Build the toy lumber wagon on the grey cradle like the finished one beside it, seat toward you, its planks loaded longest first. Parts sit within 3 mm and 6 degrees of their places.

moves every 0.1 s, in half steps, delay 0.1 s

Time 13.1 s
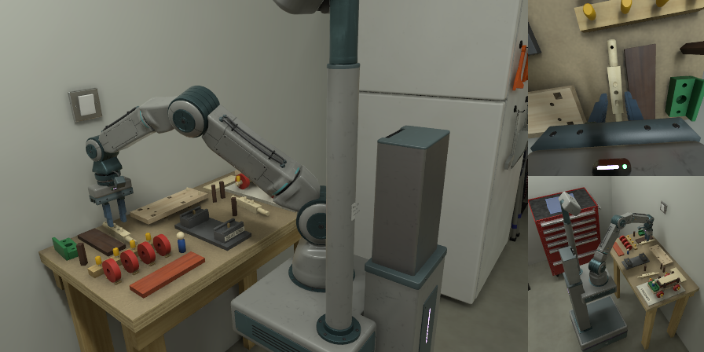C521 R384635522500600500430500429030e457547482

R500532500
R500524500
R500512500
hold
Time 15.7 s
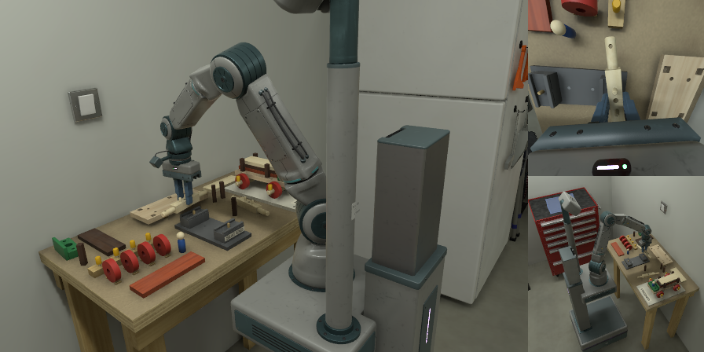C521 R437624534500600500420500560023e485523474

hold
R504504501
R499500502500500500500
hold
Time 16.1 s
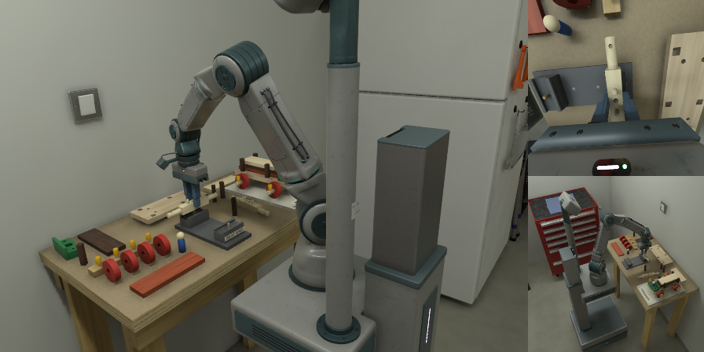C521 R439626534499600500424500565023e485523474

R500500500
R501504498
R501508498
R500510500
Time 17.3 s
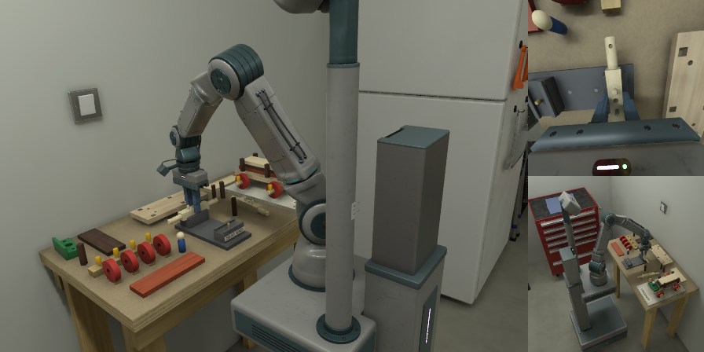C521 R439631534499600500424500565023e483524475

R500500500500500500519
hold
hold
hold
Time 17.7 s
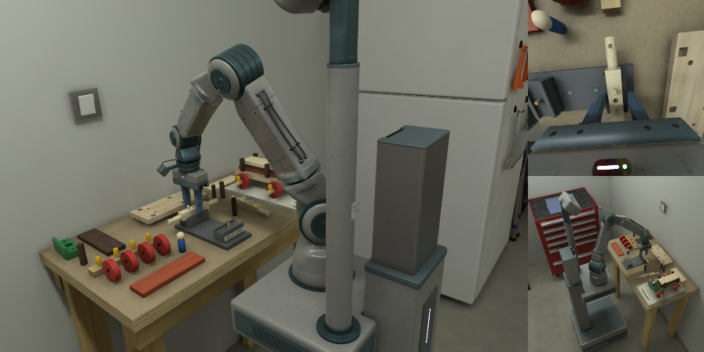C521 R439631534499600500424500565042e483524475

R502498501
R503488503500498500500e504500493
R507474504500494500500e514494493
R519458511500482500500
R536450523500466500500
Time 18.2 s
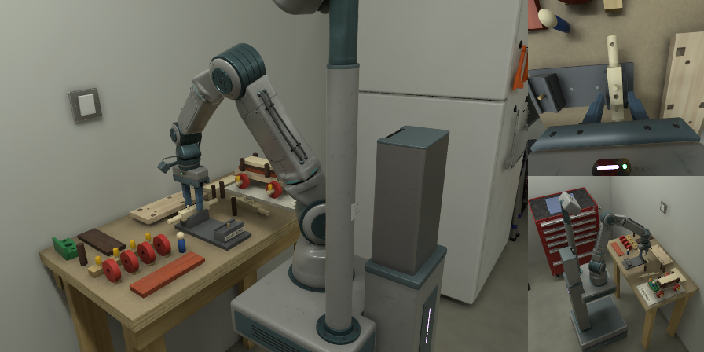C521 R441627535500600500420500561042e486523474

R554456539500448500500
R566468546500434500500
R573482550500428500500
R576494550500426500500
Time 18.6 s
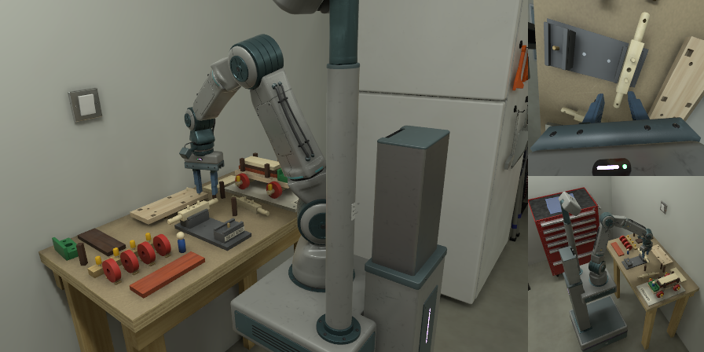C521 R454619544499600500402499522042e496519479

R574506549501426498500
R573514550501426498500
R573522550500426500500
R574530549500428500500
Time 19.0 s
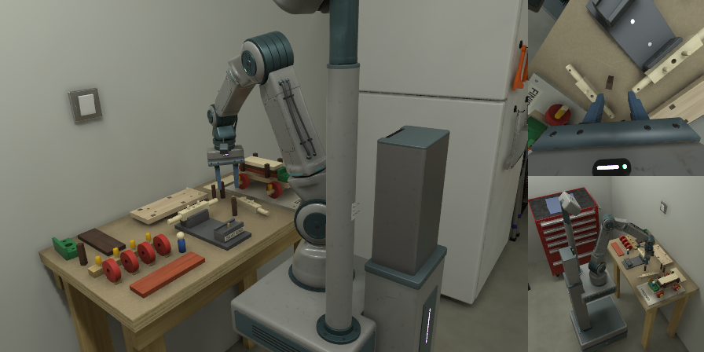C521 R469622554499600500404499470042e501518485

R564538542501438498500
R551542533501450498500
R530538521500468500500
R516530512500482500500
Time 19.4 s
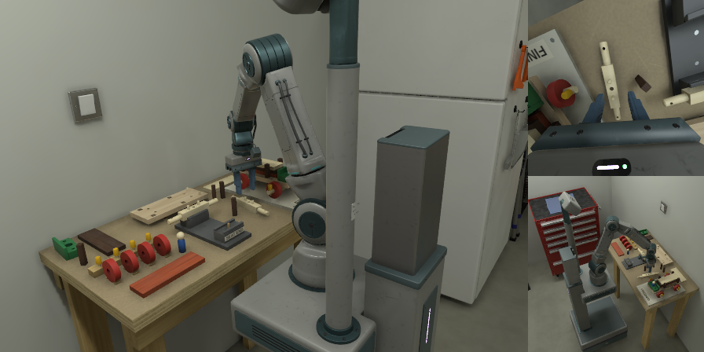C521 R480630561499600500421500439042e500520492

R506516502
R500506500
hold
R500500500
R500502500
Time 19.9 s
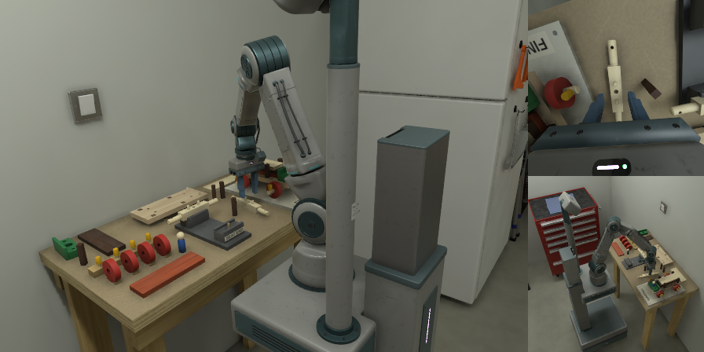C521 R481632561500600501423500436042e499521493

R500510500
R500520500
R500532500
R500538500e477512514
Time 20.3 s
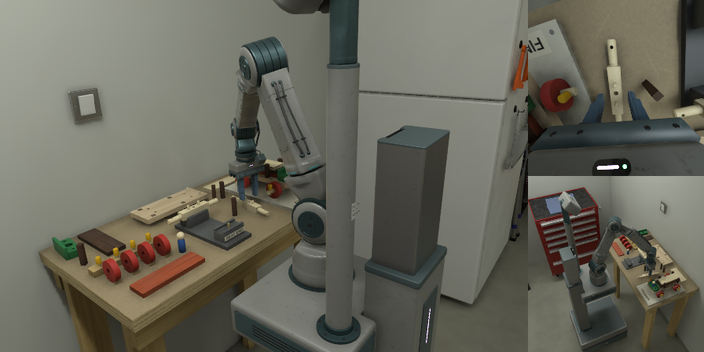C521 R481636561500600501423500436042e497522495

R500534500
R500524500
R501512498
hold
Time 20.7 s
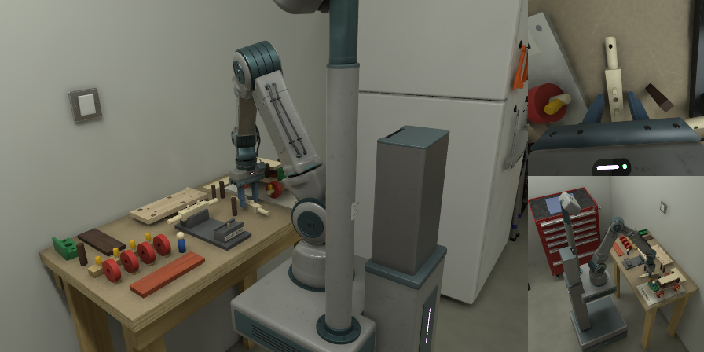C521 R481641561500600501423500436042e494524497

R500500500
hold
R500500500500500500460
R500500500500500500460
R500500500500500500463
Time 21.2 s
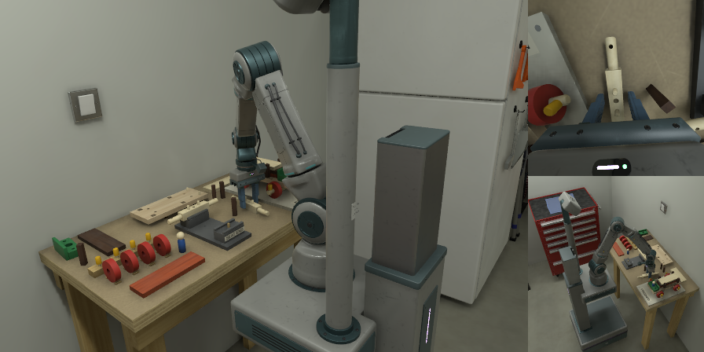C521 R481641561500600501423500436024e494524497

hold
R500498500
R500488500
R498474499
R500450494500504500500
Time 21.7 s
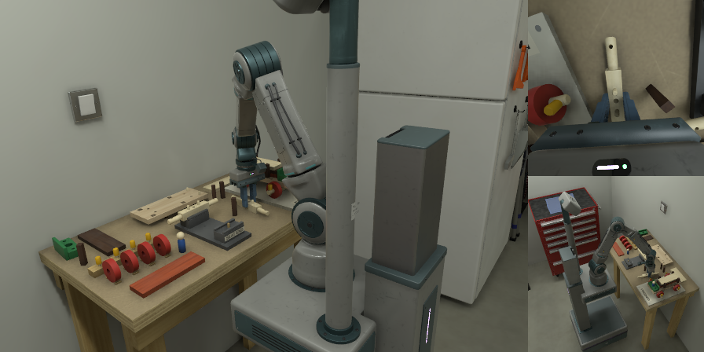C521 R481640561500600501423500436023e495523496

R496430486500512500500
R492422467500526500500
R486428446500542500500
R484444427500556500500
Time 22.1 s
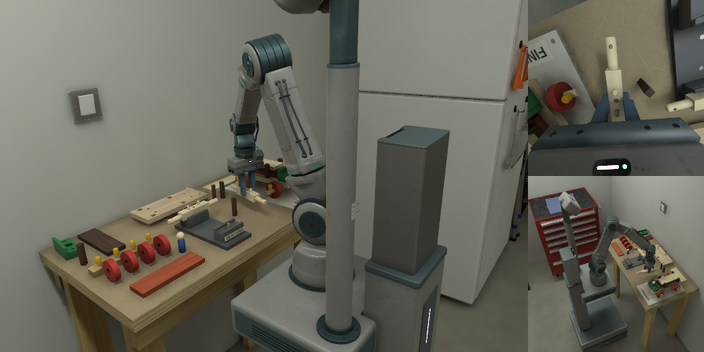C521 R479626557500600501415500447023e505517485

R480460416500564500500
R480478411498570499500
R478490409498570499500
R478500409499570502500
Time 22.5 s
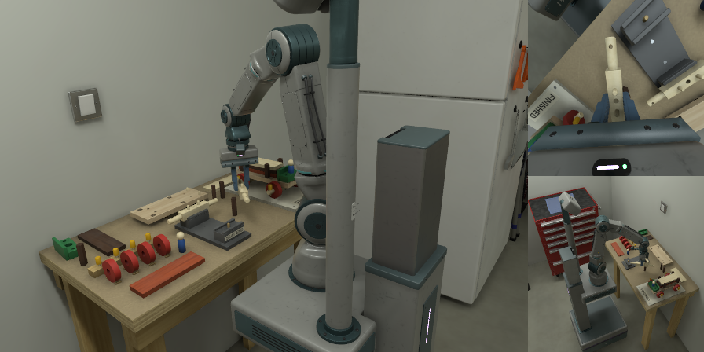C521 R475619539500600501401500490023e518514477

R480506411499572502500
R481514412499572502500
R480520414498568499500
R483524425500558500500
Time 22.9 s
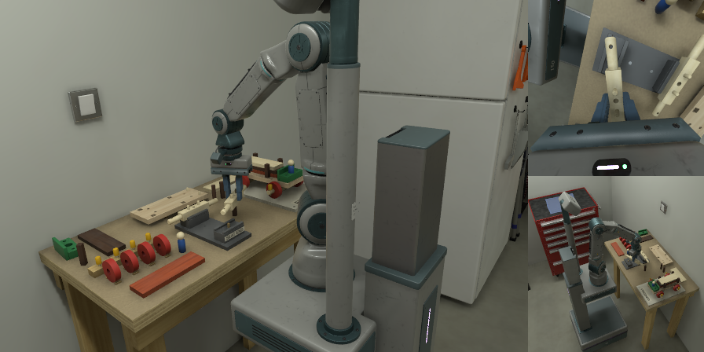C521 R471621521500600500408500538023e527513474

R486524440500548500500
R492522461499532502500
R494520479499518502500
R498512490500508500500
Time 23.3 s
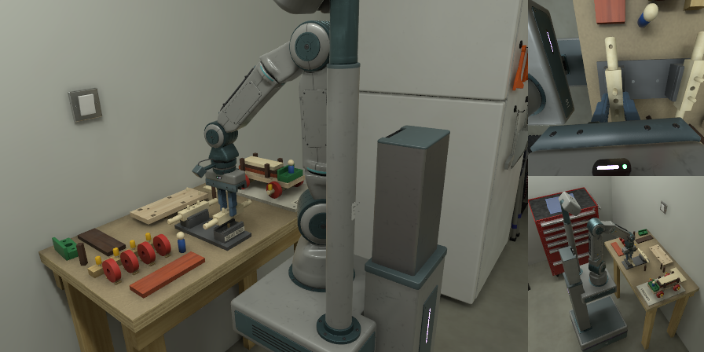C521 R468626510500600500423500563023e526513473

hold
hold
hold
R500500503
R500504503
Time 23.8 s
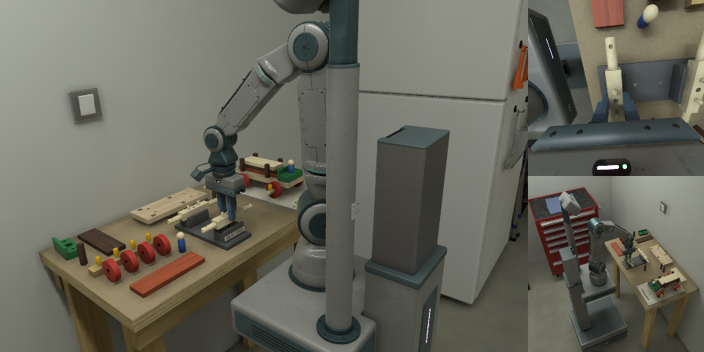C521 R468627509500600500424500565023e526513473

R500508503
R500510500
R500512500
R500512500
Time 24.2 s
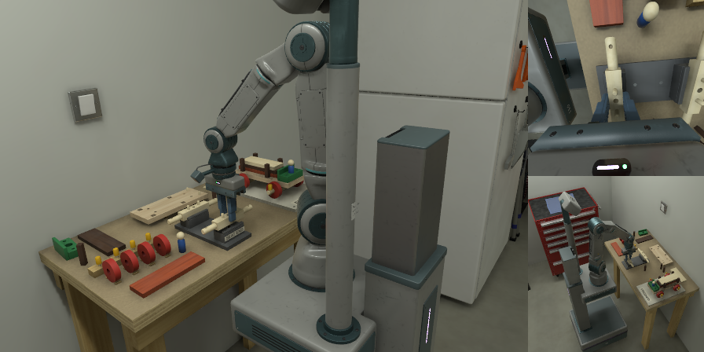C521 R468628510500600501424500565023e524513473

R500512500
R500510500
R500510500
hold
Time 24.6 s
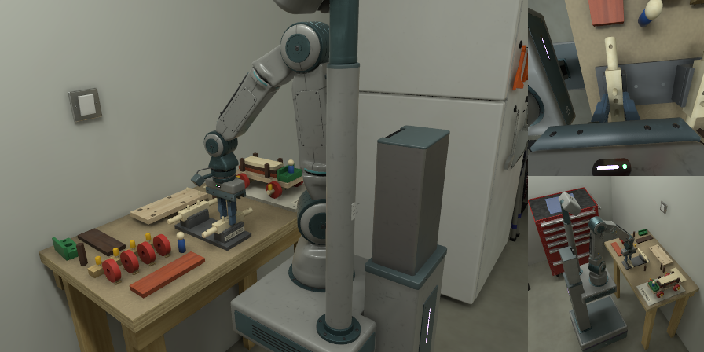C521 R468631510500600500424500565023e521513474

hold
R500500500
hold
R500500500500500500540
R500500500500500500540
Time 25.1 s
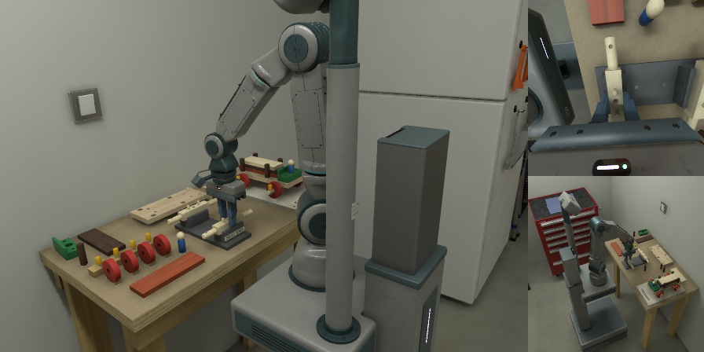C521 R468631510500600500424500565023e521513474

R500500500500500500540
R500500500500500500540
R500500500500500500540
R500500500500500500535
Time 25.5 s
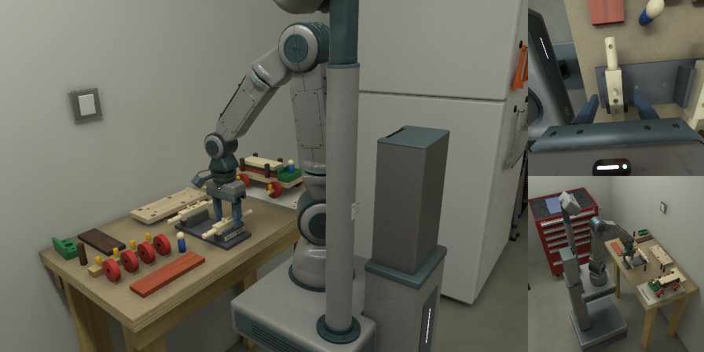C521 R468631510500600500424500565090e521513474

hold
hold
R500498500
R500488503500496500500
R495476506500490500500
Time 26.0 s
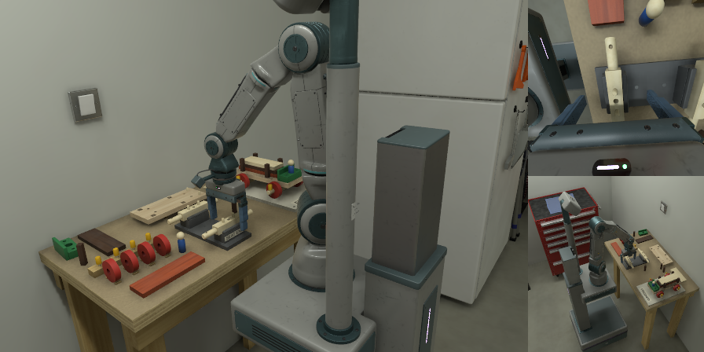C521 R468631510500600500424500565110e522513473

R484464518500474500500
R472460529500458500500
R462464538500440500500
R458474543500430500500
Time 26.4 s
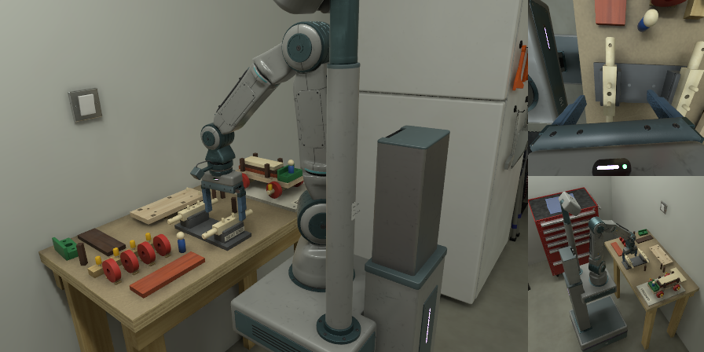C521 R464624514500600501412500547110e521513474

R455482546498426499500
R455486546498426499500
R455490546500424500500
R455494546502424501500
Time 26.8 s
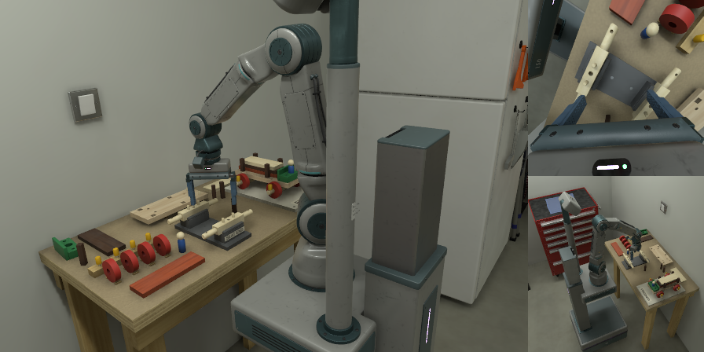C521 R455620523500600500400500496110e510515476

R455496546500426500500
R455498549500426500500e442516515
R454500547500424500500
R455502546500424500500
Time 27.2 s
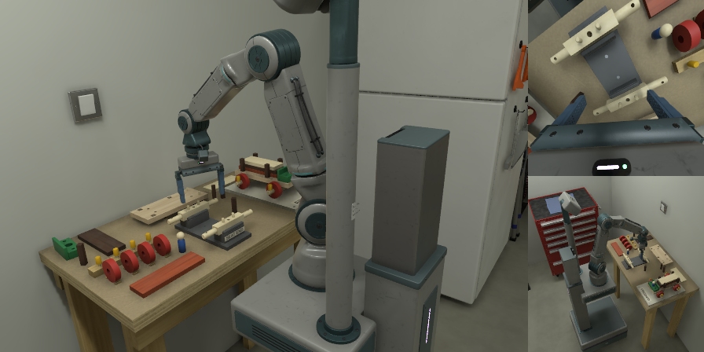C521 R446619533500600500416500446110e498518479

R457504547500424500500
R457506547500424500500
R455506546499426502500
R455508546499426502500
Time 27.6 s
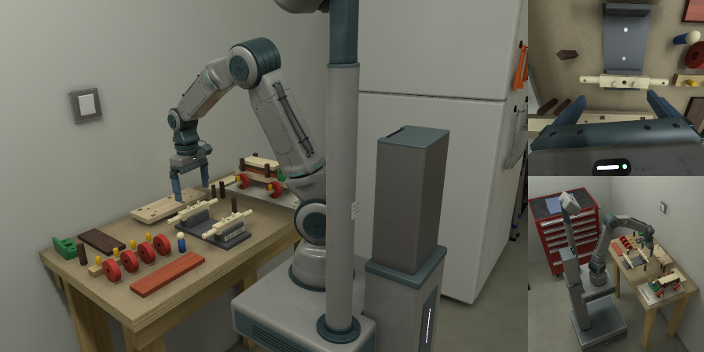C521 R436620543501600500456501410110e490523487

R455510546500426500500
R455512546502424501500
R455512546502424501500
R457514547500424500500
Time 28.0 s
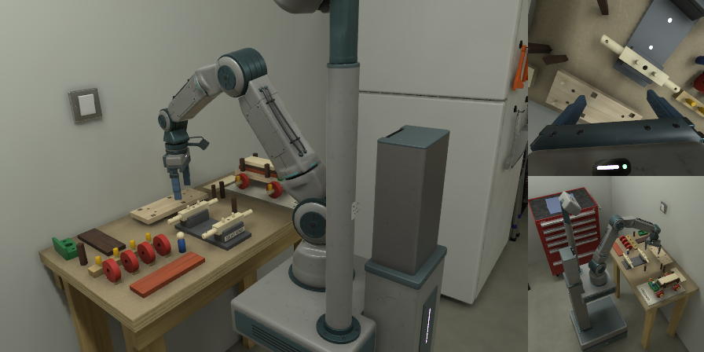C521 R427622552500600500508500400110e483529496

R455518546500426500500
R453524544500428500500
R459528541500432503500
R466530536500442503500e474538536
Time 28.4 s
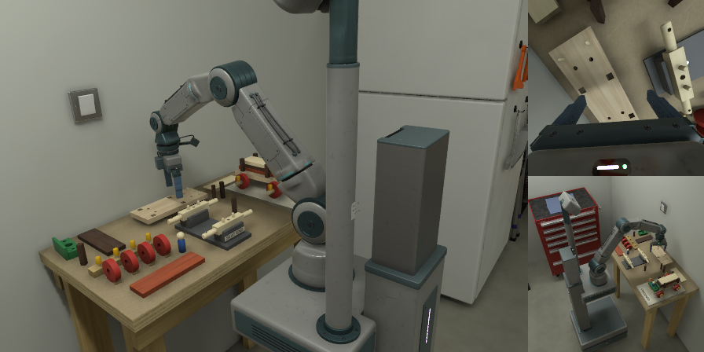C521 R418626562500600500557500418110e477537506

R478528526500460500500
R487524512500478500500
R495516503
R499506502502498501500
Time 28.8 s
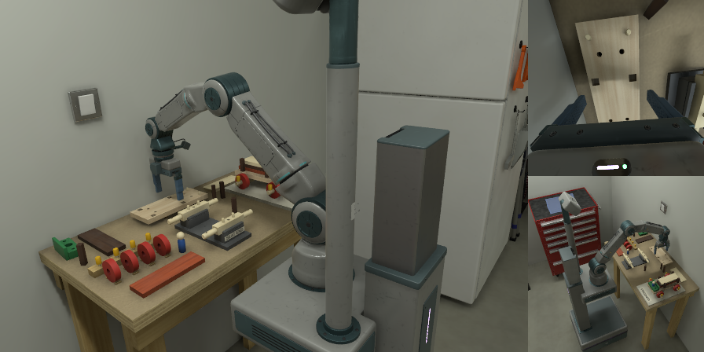C521 R414632566500600500576500435110e473542510

R500500500
hold
hold
hold
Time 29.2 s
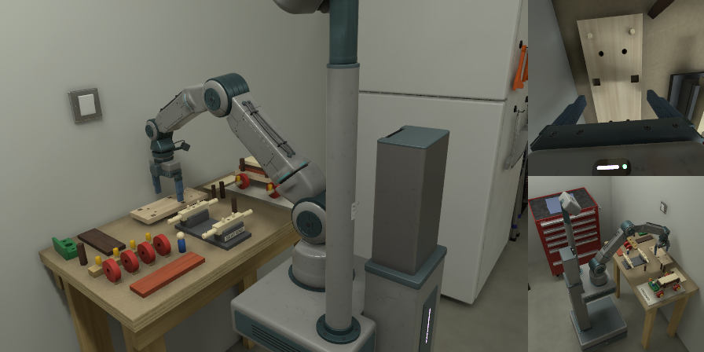C521 R414632566500600501576501435110e473541509

R501512498
R503524500
R503536500
R500540500
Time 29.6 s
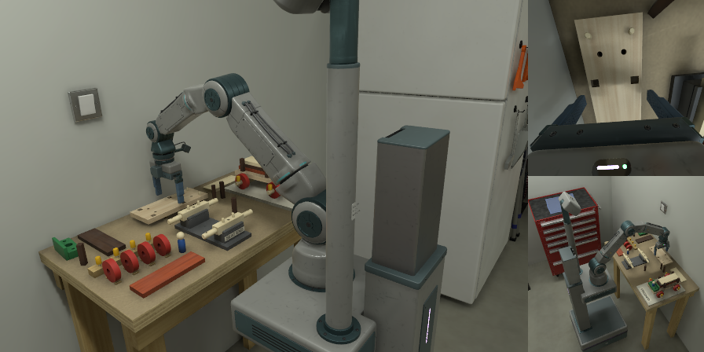C521 R414635566500600501576501435110e473543510

R500538500
R500528500
R500514500
hold
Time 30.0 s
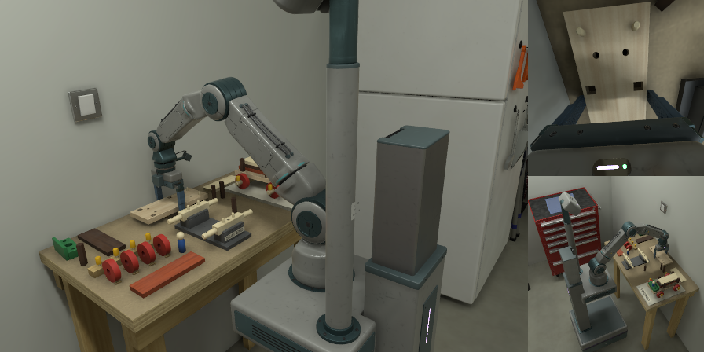C521 R414642566500600501576501435110e471545511

hold
hold
R500500500500500500460
R500500500500500500460
R500500500500500500460
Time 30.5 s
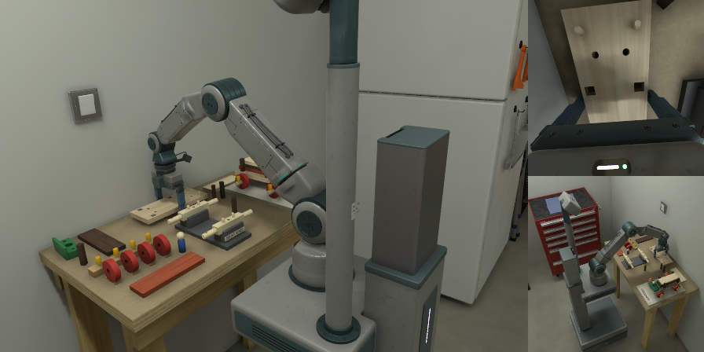C521 R414642566500600501576501435099e471545511

R500500500500500500490
R500498500500500500490
R500486500500500500490
R500468500
R503442500500502500500
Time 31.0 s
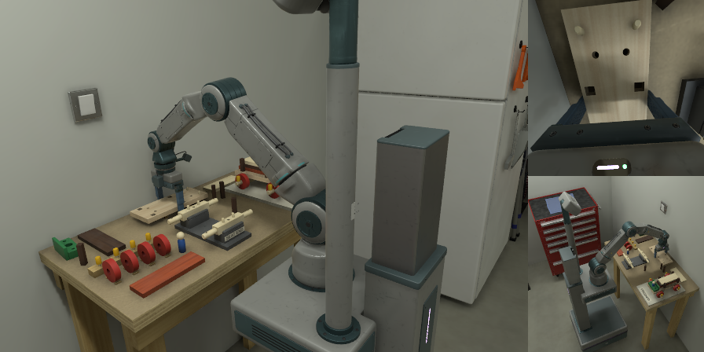C521 R414640566500600500576501435100e472544511

R508424494500508500500
R523420477500524500500
R537430458500542500500
R554446441500558500500
